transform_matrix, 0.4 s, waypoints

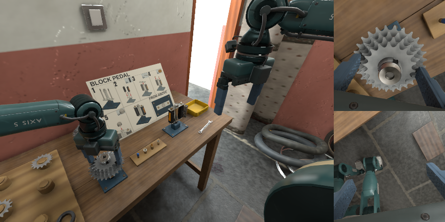R 335 -344 304, 0 0 -100, 0 -100 0, 110. L 478 25 100, 1 0 -100, -46 -89 -1, 86. Base. Camera 110 -37 509, 75 -34 -56, -41 -91 0
right matrix: 1.000 -0.001 0.000 0.335 -0.001 -1.000 0.000 -0.344 0.000 0.000 -1.000 0.304; gripper: 0.110
left matrix: 0.889 -0.458 0.011 0.478 -0.458 -0.889 0.001 0.025 0.009 -0.006 -1.000 0.100; gripper: 0.086
base: 0.000 0.000 0.000

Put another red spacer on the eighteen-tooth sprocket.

left matrix: 0.889 -0.459 0.011 0.478 -0.459 -0.889 0.001 0.025 0.010 -0.006 -1.000 0.117; gripper: 0.057
